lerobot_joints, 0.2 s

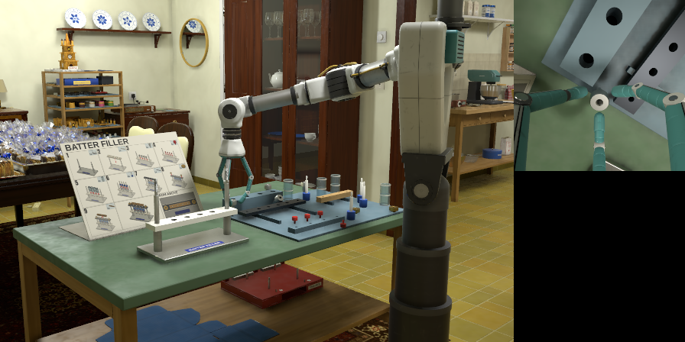R joints 74 39 -87 56 -97 77 38, 650 -281 60, -1 0 -100, -94 34 1, 37, tips 0 -25 200, 22 13 200, -21 12 199. Torso joints 459. Base. Camera -200 1322 507, 42 -89 -19, -90 -43 0
{"j1.pos": 73.7, "j2.pos": 38.6, "j3.pos": -86.6, "j4.pos": 56.1, "j5.pos": -97.0, "j6.pos": 77.1, "j7.pos": 38.0, "grip.pos": 21, "thumb_x.pos": 0.0, "thumb_y.pos": -24.8, "thumb_z.pos": 199.9, "index_x.pos": 21.8, "index_y.pos": 12.6, "index_z.pos": 199.6, "middle_x.pos": -21.2, "middle_y.pos": 12.2, "middle_z.pos": 199.2, "t1.pos": 458.9, "forward.pos": 0.0, "left.pos": 0.0, "turn_left.pos": 0.0}

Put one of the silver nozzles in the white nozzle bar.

{"j1.pos": 73.6, "j2.pos": 38.6, "j3.pos": -86.7, "j4.pos": 56.1, "j5.pos": -97.0, "j6.pos": 77.0, "j7.pos": 38.0, "grip.pos": 17, "thumb_x.pos": 0.0, "thumb_y.pos": -19.8, "thumb_z.pos": 199.9, "index_x.pos": 17.8, "index_y.pos": 10.1, "index_z.pos": 199.6, "middle_x.pos": -18.2, "middle_y.pos": 10.7, "middle_z.pos": 199.2, "t1.pos": 458.9, "forward.pos": 0.0, "left.pos": -0.2, "turn_left.pos": 0.0}
